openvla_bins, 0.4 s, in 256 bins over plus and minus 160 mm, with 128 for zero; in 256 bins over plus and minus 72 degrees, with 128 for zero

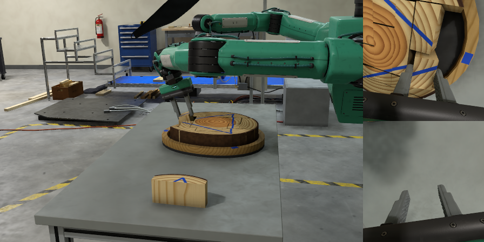R 91 -194 1654, 2 96 28, -97 -4 22, 50. L 13 -25 1418, 31 93 21, -93 25 28, 35. Camera 441, -3 -96 -27

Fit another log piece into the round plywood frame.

128 128 128 128 128 128 115 129 137 130 128 128 128 0
